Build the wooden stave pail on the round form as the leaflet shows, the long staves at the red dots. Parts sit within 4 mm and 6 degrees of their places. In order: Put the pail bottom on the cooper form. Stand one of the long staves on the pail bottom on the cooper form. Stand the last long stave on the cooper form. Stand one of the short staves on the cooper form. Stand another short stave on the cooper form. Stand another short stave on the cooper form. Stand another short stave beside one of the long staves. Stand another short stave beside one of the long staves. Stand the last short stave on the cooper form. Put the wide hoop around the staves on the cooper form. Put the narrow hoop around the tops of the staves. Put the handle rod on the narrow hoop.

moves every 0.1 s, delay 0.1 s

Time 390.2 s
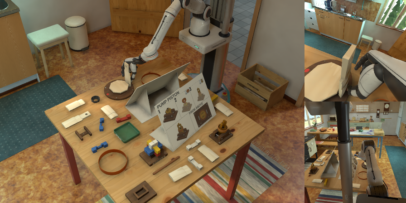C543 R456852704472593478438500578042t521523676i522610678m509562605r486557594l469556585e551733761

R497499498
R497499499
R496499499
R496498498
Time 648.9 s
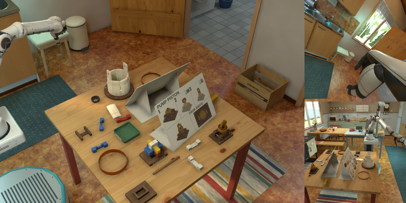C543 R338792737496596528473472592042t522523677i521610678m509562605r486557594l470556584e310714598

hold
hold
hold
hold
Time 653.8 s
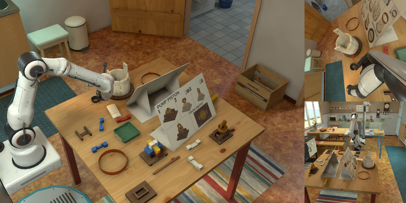C543 R414812626425540553561573531042t521523677i521610678m509562605r486557594l470556584e375702529

R500515484488517522500
R500515487489517523500
R501515489489517523500
R500515490488516523500
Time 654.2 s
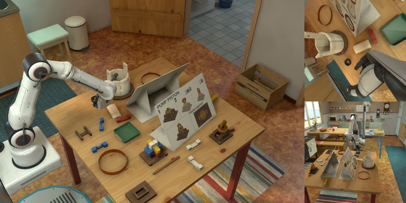C543 R414817621431524568535594503042t522523677i521610678m509562605r486557594l470556584e379704529

R501514492487516524500
R502514494487515524500
R502514496488514524500
R503514498488514524500
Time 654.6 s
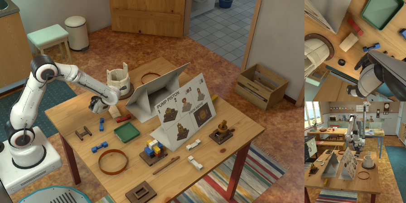C543 R415823619443515581497598480042t522523677i521610678m509562605r486557594l470556584e386708531

R505514500487513524500
R506513501486512525500
R508513501486512525500
R510514502485511524500
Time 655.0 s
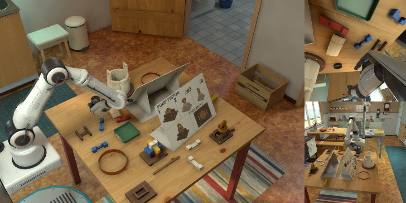C543 R418828620456513589455583465042t522523677i521610678m509562605r486557594l470556584e395715535

R512514503484510524500
R515515504483509524500
R519516503482509523500
R522517501480508520500
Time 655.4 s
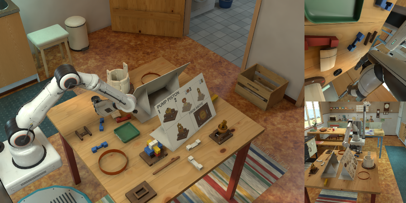C543 R425835621463523590424549457042t522523677i521610678m509562605r486557594l470556584e405727540

R526519500479506519500
R527521498479505515500
R527523497480504512500
R522521496485503507500
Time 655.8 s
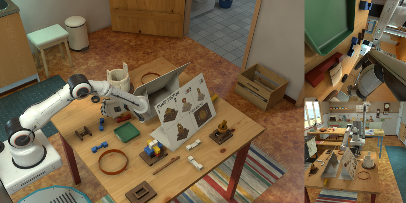C543 R436844621463543582412512454042t522523677i521610678m509562605r486557594l470556584e415744544

R515520496490502504500
R508515498495502501500
R504511499
R501505499
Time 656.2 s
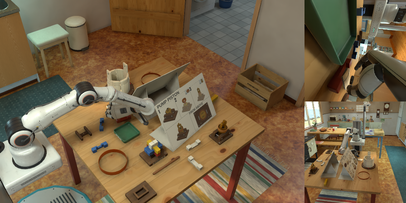C543 R441852620461552577410499456042t522523677i521610678m509562605r486557594l470556584e420758547

hold
hold
R500500499500500500500
hold
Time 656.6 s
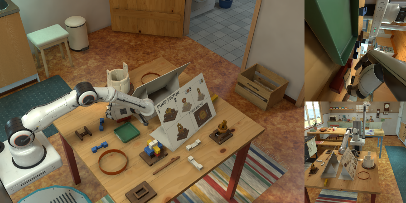C543 R442853620462551577410500456042t522523677i521610678m509562605r486557594l470556584e420758546

R501501499
R502503499500499500500
R502505498
R502505498500498500500
R502505498
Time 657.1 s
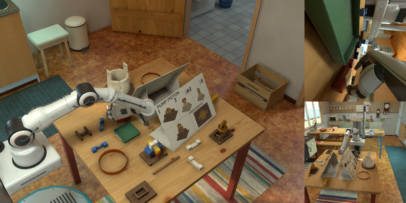C543 R442854619461552576411500455042t522523677i521610678m509562605r486557594l470556584e421760547

R502506499
R502506499500499500500
R502505499
R501506499
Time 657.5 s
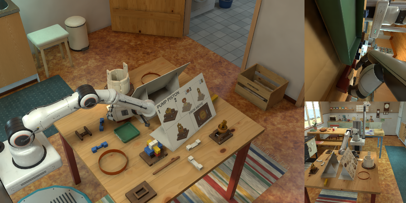C543 R443857619460552575412499453042t522523677i521610678m509562605r486557594l470556584e422763547

R500507498
R500506499
R500506499t501499500
R500500499
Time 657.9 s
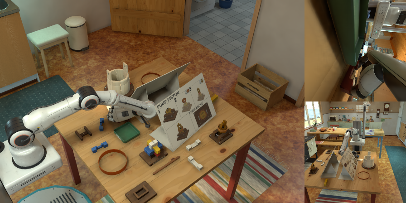C543 R443859619460552575412500453042t519523677i521610678m509562605r486557594l470556584e422765547

hold
Rt503499500
Rt503499500
hold
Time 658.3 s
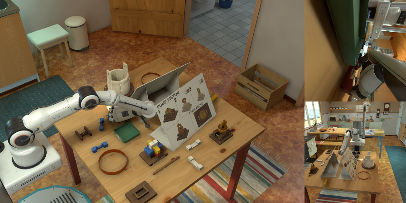C543 R443859619460552575412500453043t520522677i521610678m509562605r486557594l470556584e422765547

Rt504499500
Rt502504500i500496500
Rt501510500i500491500
Rt501513500i500488500
Rt501504500i500496500
Rt502512497i501487497m500500497r500500497l500500498
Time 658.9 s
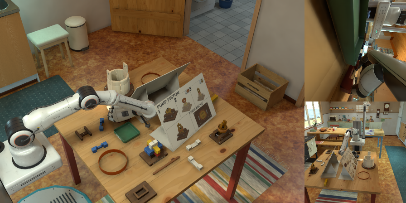C543 R443859619460552575412500453034t520528677i521604678m509562605r486557594l470556584e422765547

Rt503524495i503476494m500499495r500500496l500500496
Rt504531492i504470492r500500496l501501496
Rm500500495r500500496l501501496
Rt504533492i504470492m500500495r500500496l501501497
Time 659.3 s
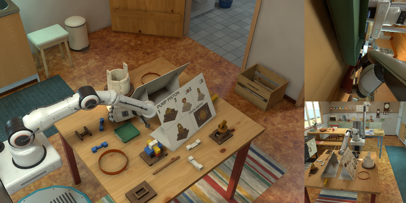C543 R443859619460552575412500453031t520529676i522602678m509561601r486557590l470557580e422765547

Rr500501496l501501497
Rm500500496r500501496l500501497
R500499499m500500496r500501496l500501497
R499496498
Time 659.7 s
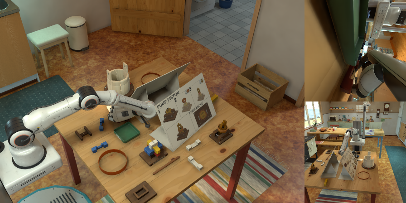C543 R443859619460552575412499453031t520529676i522602678m509561595r486558585l470558576e422765547

R498490497m500501496r500501497l500501497
R492480493500499500500
R486470488500497500500r500502498l500501498
R478458482500494499500m500502498r499502498
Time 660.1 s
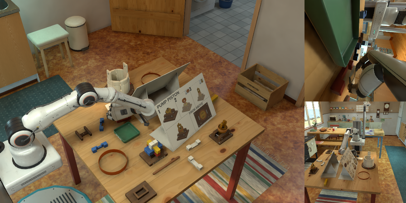C543 R440852617459552575412500452032t521529676i522602678m509562590r486558581l469559573e421759547

R474450479500491496500
R477445482499488491500
R482443488498485486500
R490447499496483482500
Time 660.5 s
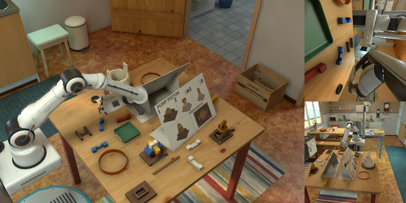C543 R430830610457557570419510442033t521529676i522602678m509564589r486560580l469560572e410735543

R496454511494482478500
R499474524491483478500
R499498532489485481500
R497521534487488485500
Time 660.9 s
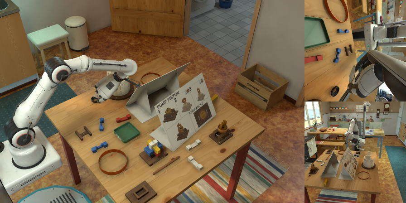C543 R429816615463577553442525423033t521529676i522602678m509564589r486560580l469560572e395720545

R494533529488492489500
R493532519491495493500
R495523509494498496500
R498512503
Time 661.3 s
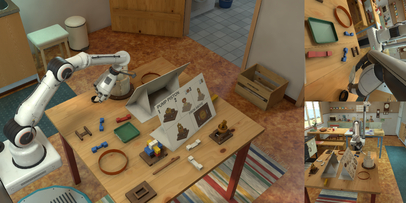C543 R427829625469589534454518413033t521529676i522602678m509564589r486560580l469560572e393730559

R499504500
hold
hold
hold
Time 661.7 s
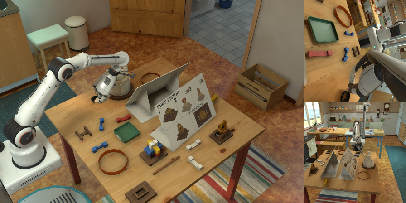C543 R426831626470589534454518413033t521529676i522602678m509564589r486560580l469560572e393731561

hold
R500501499
R501501499
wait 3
B500501499
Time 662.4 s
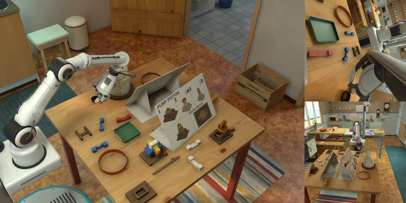C543 R427831626470589534454518413033t521529676i522602678m509564589r486560580l469560572e393731561

B498505497
B496512494
B494519491
B492526487
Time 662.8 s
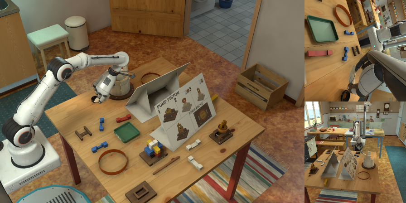C543 R425831627471589534453518414033t521529676i522602678m509564589r486560580l469560572e392731562

B489532484
B488537481
B486543478
B485549476
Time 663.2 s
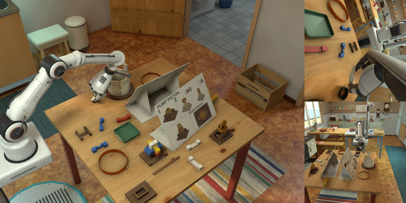C543 R419831631473589536448518416033t521529676i522602678m509564589r486560580l469560572e383731567

B483554473
B483556472
B481560469
B481563468
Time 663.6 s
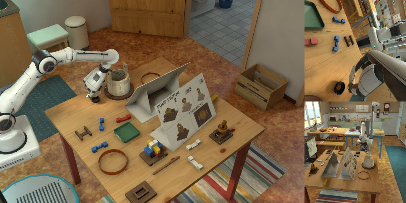C543 R409831638476589538441518421033t521529676i522602678m509564589r486560580l469560572e368731577

B480566467
B479568466
B479568465
B479568465
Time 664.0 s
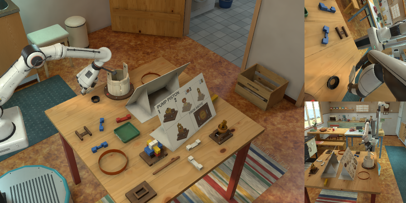C543 R398830646480589540434518427033t521529676i522602678m509564589r486560580l469560572e352732590

B480568466
B481566467
B481563468
B481562468
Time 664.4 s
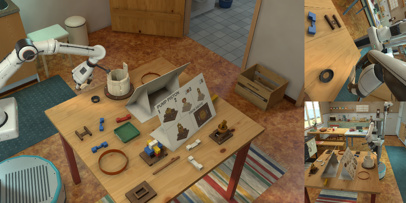C543 R389831657484589542426518435033t521529676i522602678m509564589r486560580l469560572e336732607

B482559470
B482556472
R499499499500499500500 B483552474
B485546477
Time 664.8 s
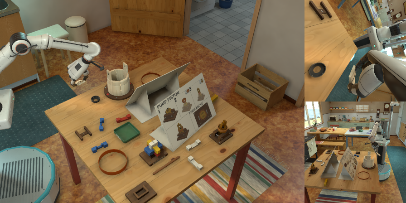C543 R381831667488589543421517442033t521529676i522602678m509564589r486560580l469560572e324732622

B487541479
B489535482
B491529485
B493522489
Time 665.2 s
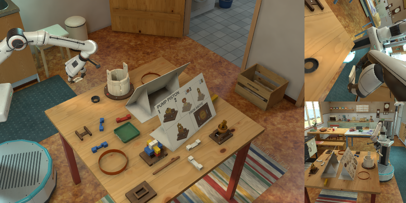C543 R376831674490589544418517446033t521529676i522602678m509564589r486560580l469560572e316732634

B495516492
B497509495
hold
hold
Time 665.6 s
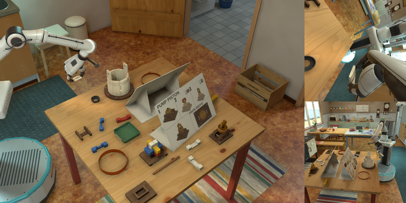C543 R375831677491589544417517448033t521529676i522602678m509564589r486560580l469560572e313732639

hold
hold
R502499501499498497500
R506498502498494494500
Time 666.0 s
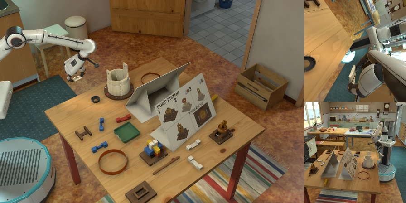C543 R375832677491590544417518447033t521529676i522602678m509564589r486560580l469560572e313732639

R509496504495490490500
R514496505491486486500
R516496507487483483500
R518497507485481481500
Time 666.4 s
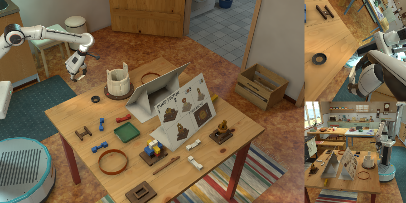C543 R381831678500594534431524432033t521529676i522602678m509564589r486560580l469560572e310730643

R521497506483480480500
R523497504481481480500
R528497504481482480500
R532498505482482480500
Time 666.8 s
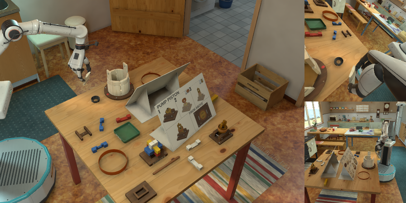C543 R392830680521597511462519410033t521529676i522602678m509564589r486560580l469560572e304729652

R537501506484482480500
R540504506486483481500
R536507505490487485500
R529508504494491489500
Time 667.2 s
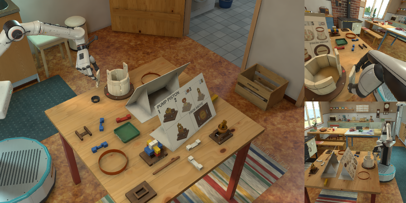C543 R410831681545590499490504401033t521529676i522602678m509564589r486560580l469560572e303733659

R518507501497495494500
R509506499499497497500
R503503498
hold
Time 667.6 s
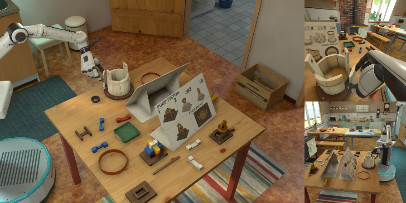C543 R418834682551586498497500400033t521529676i522602678m509564589r486560580l469560572e306739661

hold
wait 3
R499498499
hold
R499498499
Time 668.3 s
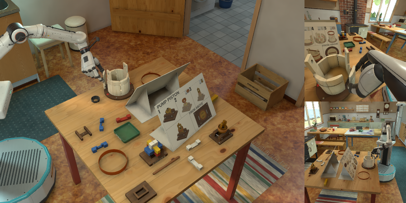C543 R418834682551586498497500400033t521529676i522602678m509564589r486560580l469560572e306738661

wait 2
R500499499500501499500
R502500499500502498500
R504501498500503498500
R504501498500503498500
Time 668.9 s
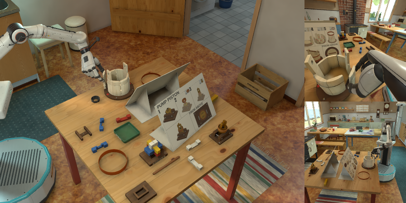C543 R418834682552585498495500400033t521529676i522602678m509564589r486560580l469560572e306739662

R504501499500503498500
R504501499500503498500
R504501499500502498500
R503503498500501498500
